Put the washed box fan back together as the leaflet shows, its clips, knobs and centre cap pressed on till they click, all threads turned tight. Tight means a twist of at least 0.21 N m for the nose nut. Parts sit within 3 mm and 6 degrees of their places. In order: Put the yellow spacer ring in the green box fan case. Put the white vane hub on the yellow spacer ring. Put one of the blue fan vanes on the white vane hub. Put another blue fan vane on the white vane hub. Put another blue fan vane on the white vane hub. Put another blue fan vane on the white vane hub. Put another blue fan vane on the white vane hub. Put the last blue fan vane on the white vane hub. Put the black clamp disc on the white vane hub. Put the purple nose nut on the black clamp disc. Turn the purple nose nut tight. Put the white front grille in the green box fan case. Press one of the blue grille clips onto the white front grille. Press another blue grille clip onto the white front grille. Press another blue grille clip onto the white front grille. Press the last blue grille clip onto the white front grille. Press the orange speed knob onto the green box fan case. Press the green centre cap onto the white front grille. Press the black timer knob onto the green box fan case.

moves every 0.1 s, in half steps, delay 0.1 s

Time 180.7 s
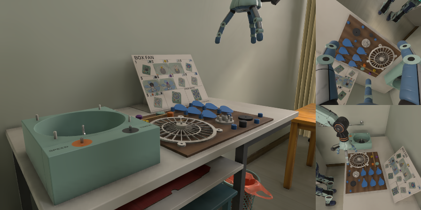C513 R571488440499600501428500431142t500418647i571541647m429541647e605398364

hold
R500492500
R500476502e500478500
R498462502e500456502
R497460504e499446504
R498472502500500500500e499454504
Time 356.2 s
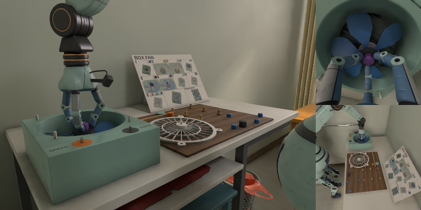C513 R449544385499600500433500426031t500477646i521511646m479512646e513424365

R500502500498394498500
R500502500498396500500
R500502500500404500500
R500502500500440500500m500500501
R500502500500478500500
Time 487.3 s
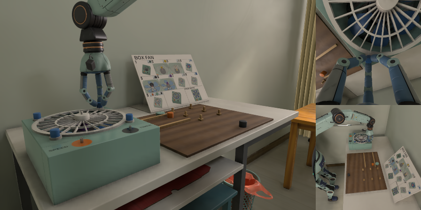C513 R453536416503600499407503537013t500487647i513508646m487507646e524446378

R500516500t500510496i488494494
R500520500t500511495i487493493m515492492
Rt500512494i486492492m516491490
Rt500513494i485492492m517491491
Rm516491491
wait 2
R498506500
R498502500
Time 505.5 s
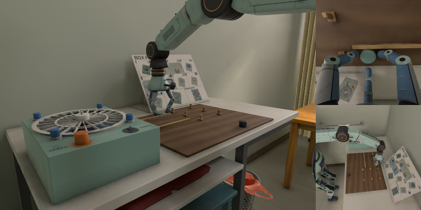C513 R499559476500600500401500485053t500465647i530517647m470517647e547465410

R500504500
hold
Rt500506500i496497500m505497500
hold
Rt500506500i496498500m505497500
Rt500506500i495498500m501499500
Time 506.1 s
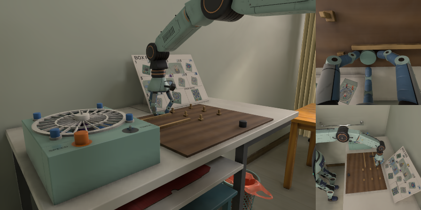C513 R499560476500600500401500485045t500470647i527515647m473516647e547465410

Rt500501499i499500500m502499499
Rt500504498i496497498m507496497
R500500500t500503498
R500490500t500503499m507496498
R500480498i497496499
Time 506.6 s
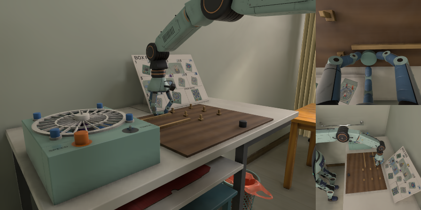C513 R499560477500600500401500485040t500473646i525515646m475514646e547465410

R500474498t500504499i496496499m503498499
R500474500i496495499m502499499
R500472500
R500474500t500504499m501499500
R500482500
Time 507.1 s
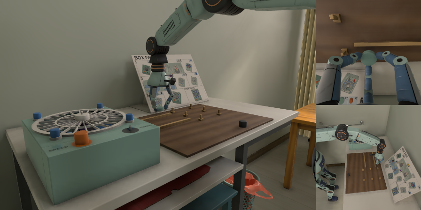C513 R499553476500600500401500485036t500473646i524515646m480512645e547459410

Rt500503500i497496499m499500501
Rt500503499
hold
R500496500
R500480500
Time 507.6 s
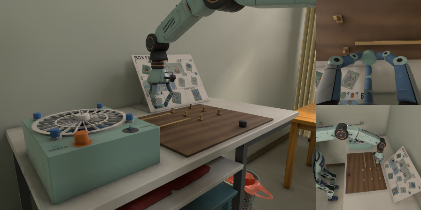C513 R499551476500600500401500485037t500473646i524515647m480512646e547459410

R499464496
R489458480
R477462459
R461466432
R450468412
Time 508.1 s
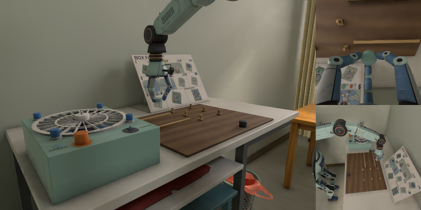C513 R496542470500600500401500485037t500473646i524515647m480511646e545447404

R446468403i498495498
R446466401
R446466401
R446468401
R444470401
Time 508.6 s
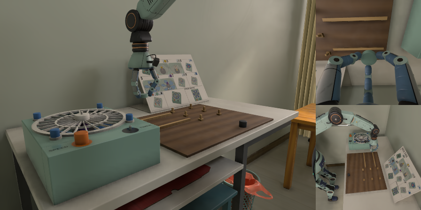C513 R481533443500600501401500485037t500473646i525515646m480511646e539432389

R442472401
R442476401
R444482399
R444484399
R442488399
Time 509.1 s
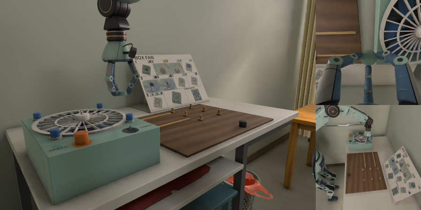C513 R465526415500600500401500486037t500473646i525515646m480511646e533426375

R442490399
R444492401
R450496412
R459506430
R477522459
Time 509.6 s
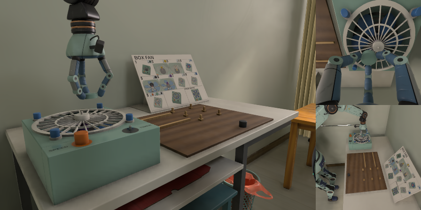C513 R451524389500600500401500485037t500473646i525515646m480511646e526428363

R492534486
R498524498
hold
hold
hold
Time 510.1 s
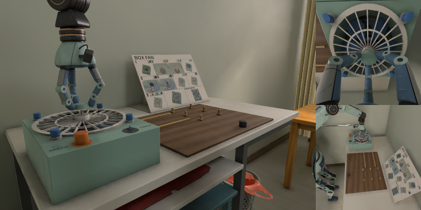C513 R449530385500600500401500485037t500473646i525515646m480511646e524431363

R502506502505498505500
R504512503509498508500
R504512501507500507500
R502510500
R500508500
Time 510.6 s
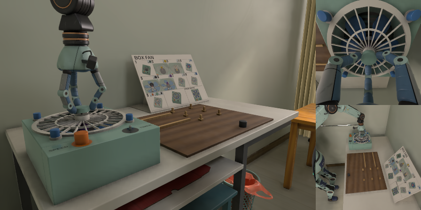C513 R449532386495600504401496485037t500473646i525515646m480511646e526428362

hold
hold
Ri496496499
hold
R500502500
hold
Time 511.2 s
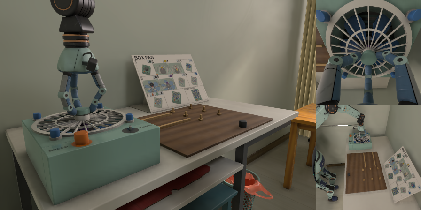C513 R449533386495600504401496485037t500473646i525515646m480511646e525429362

R500502500
hold
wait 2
Rt500501500i498498500
Rt500501500i499500500
Rt500498500i502501500m498501500
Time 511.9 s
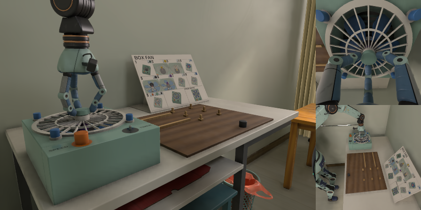C513 R449533386495600504401496485038t500472647i525515647m480511646e525429362

Rt500496500i504502500m496502500
hold
Ri501500500m495503501
Rt500499500
Rt500499500
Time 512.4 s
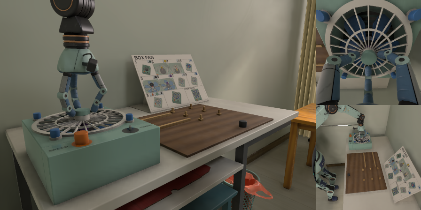C513 R449533386495600504401496485047t500469647i529517647m474515646e525429362

R500500498499498496500m498501500
R503502494493498491500m499501500
R503502492493500493500m499501500
hold
hold
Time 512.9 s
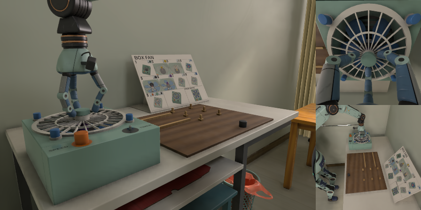C513 R450533385500600501401500484049t500468647i528516647m472516646e524431362

hold
Rt500505500i495497500m504498500
hold
Rt500505500i495497500m504498500
Rt500505500i495497500m504498500
Rt500505500i495497500m504498500
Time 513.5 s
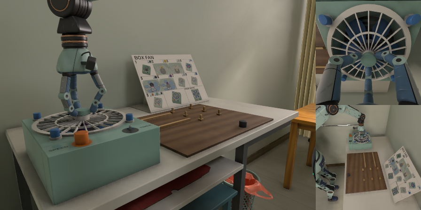C513 R450533385500600501401500484037t500474647i523513647m476514647e524431362

Rt500502499i498499499m502499499
Rt500504498i494496497m506496498
hold
Rm506497498
Ri494497498
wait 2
R500506500t500507497i490495496m510494496
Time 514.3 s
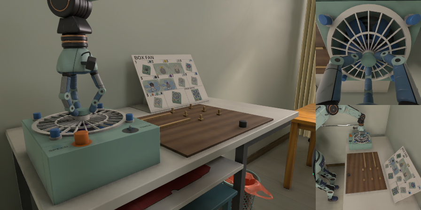C513 R450533385500600501401500484036t500475647i522513647m477513647e524431362

R500512500t500512495i485492493m515491493
R500516500t500513495i483491492m516491492
R500518500498500498500
R500514498
Rm515492494
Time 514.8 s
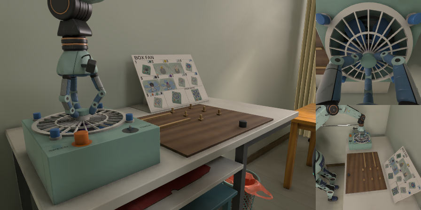C513 R449535385500600500401500484033t500476646i521512646m478512645e523432363

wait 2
R500506498
R500502498
R500498498
R500494498
R500494500t500510496i487494495m512493496
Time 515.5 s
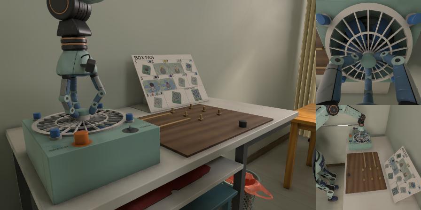C513 R449534385500600500401501484033t500476646i521512646m478513645e524432362

Rt500509497i489495496m510494497
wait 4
R500496500
hold
R500496500i487494495m512494496
hold
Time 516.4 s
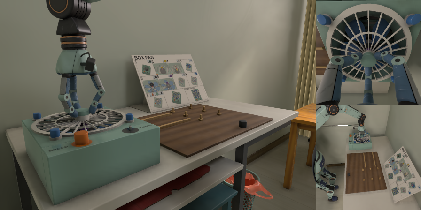C513 R449534385501600500401501484035t500475647i522513647m477513646e524432363

Rt500510496i486494494m512493495
hold
R500496500m513492495
R500494500t500511495i485493493
hold
Rm514492494
Rt500512495i484493492
hold
Ri484492492m515492493
Rt500506498i492496497m508496497
Rt500500499i500500501m501500500
Rt500498500i502501500m498501500
R502496500t500496500i503502500m496502500
Rt500494500i505503499m495503500
Rm497502500
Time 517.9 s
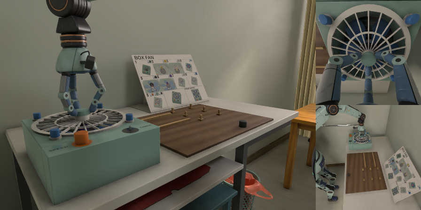C513 R449533385501600500401501484041t500472647i525514647m475515647e524431362

hold
Ri501501500
hold
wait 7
R500482500
R504464501t500504500i496497500m504497500
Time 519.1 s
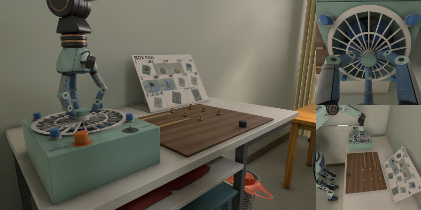C513 R450533385501600500401501484048t500468646i528516647m472516647e524431362

R525464508
R552478519t500504500i496498500m504498500
R580490530t500504500i496498500m504498500
R601498538500500500500t500502500i496498499m504498499
R609502541t500512496i484491493m516491493
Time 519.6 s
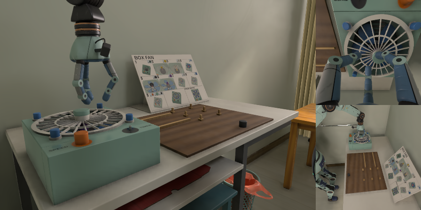C513 R463526390500600500401500484036t500473646i523513647m478513647e535417365

R611504541t500505499i493496498m506496498
R611506541t500512495i485492493m515492493
R611508541t500495503i508505504m492505504
R609510541t500494503
R611514541
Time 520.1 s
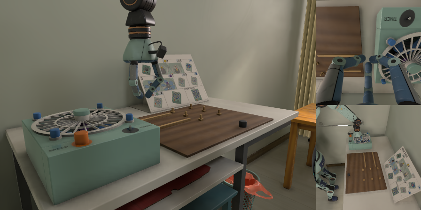C513 R493528402500600500401500484018t500480645i514508644m486508644e551406370

R611518541i504502501
R609520541t500499500
R607520541
R609520541500500500500
R607520541
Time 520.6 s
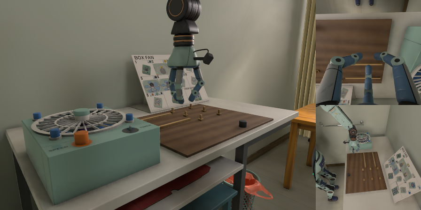C513 R524533413500600500401500484032t500476647i521512646m479512647e563402376

R609520541
R607520541500500498500
R609520541
R607522541
R605522540
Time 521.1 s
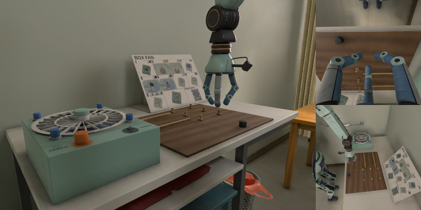C513 R554539425499600500401499484032t500476647i521512646m479512647e575402385

R591524536
R574528529
R542534517
R515538507
R502526500500500500500
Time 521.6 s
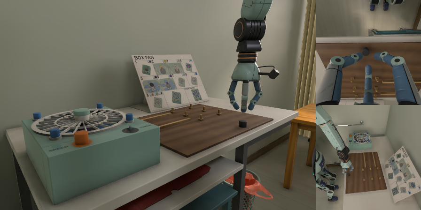C513 R573547432500600500401500484032t500476647i521512646m479512647e581407394

R498508500500500500500
hold
hold
R501514504
R503528509
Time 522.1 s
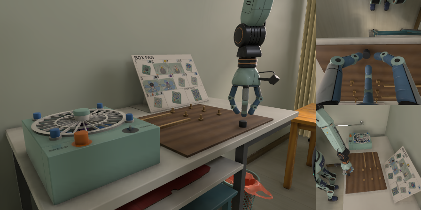C513 R573549432500600500401500484032t500476647i521512646m479512647e581409396

R503532509
R503528507
R502522502
R500518500
R500510500
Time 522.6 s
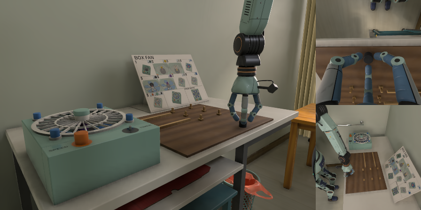C513 R574557434500600500401500484032t500476647i521512646m479512647e580414401

hold
hold
R500500500t500505500i496498500m505497500
hold
Rt500505500i496498500m505497500
Rt500505500i496498500m505497500
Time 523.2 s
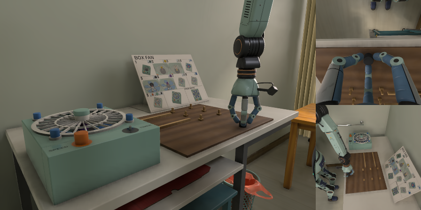C513 R574558434500600500401500484025t500480647i518510646m483510647e580414401

Rt500501500i499499500m502499499
Rt500504498i495497498m506496497
R500500500i494497497m506496496
R500492500
R500482500t500504498
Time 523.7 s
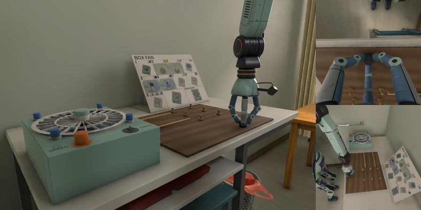C513 R574557434500600500401500484022t500481647i517510646m484509646e580414401

R500476500i495497498
R500472500
R500472500
R500474500
R500484500
